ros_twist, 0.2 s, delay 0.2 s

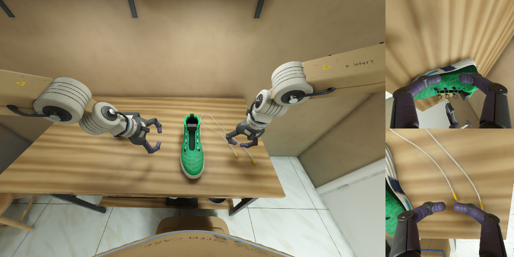R 415 -190 68, 9 11 -99, -19 -97 -13, 14, tips 0 -16 130, 0 15 131. L 427 131 104, 38 -42 -82, 91 0 42, 32, tips 0 25 130, 0 -24 131. Base. Head 0 48. Camera 105 1 520, 67 0 -75, 0 -100 0

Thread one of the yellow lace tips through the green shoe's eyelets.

right_twist: {linear: {x: 0.002, y: -0.003, z: -0.058}, angular: {x: -0.14, y: 0.12, z: 0.52}}
right_gripper: {position: 0.014}
right_thumb: {thumb_x: 0.000, thumb_y: 0.000, thumb_z: 0.000}
right_index: {index_x: 0.000, index_y: 0.000, index_z: 0.000}
left_twist: {linear: {x: -0.002, y: 0.002, z: -0.002}, angular: {x: 0.00, y: 0.00, z: 0.00}}
left_gripper: {position: 0.032}
left_thumb: {thumb_x: 0.000, thumb_y: 0.000, thumb_z: 0.000}
left_index: {index_x: 0.000, index_y: 0.000, index_z: 0.000}
cmd_vel: {linear: {x: 0.000, y: 0.000}, angular: {z: 0.00}}
head: {pan: 0.00, tilt: 0.00}
